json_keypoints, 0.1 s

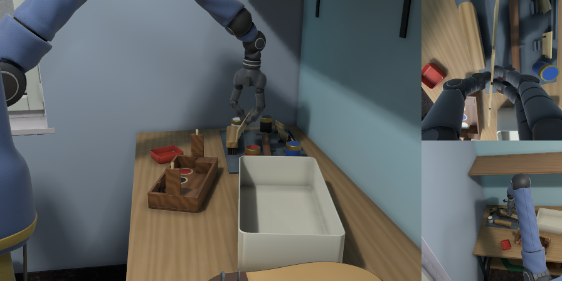R -79 -995 151, 7 4 -100, -79 -61 -8, 0, tips 0 -10 175, 15 10 177, -15 10 177. Base. Camera -1210 -4 616, 76 -56 -34, -60 -80 -1
{"arm": {"points": [-87.2, -1000.2, 270.8, -70.7, -989.3, 152.0, -86.5, -1001.5, 150.4], "thumb": [0.0, -10.1, 175.2], "index": [15.2, 9.9, 177.1], "middle": [-15.2, 9.9, 177.1]}, "base": [0.0, 0.0, 0.000]}

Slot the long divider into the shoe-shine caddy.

{"arm": {"points": [-103.9, -934.0, 270.9, -86.7, -923.0, 152.2, -103.5, -933.6, 150.5], "thumb": [0.0, 17.1, 159.3], "index": [15.2, -12.4, 165.8], "middle": [-15.2, -12.4, 165.8]}, "base": [0.1, 0.1, 0.000]}
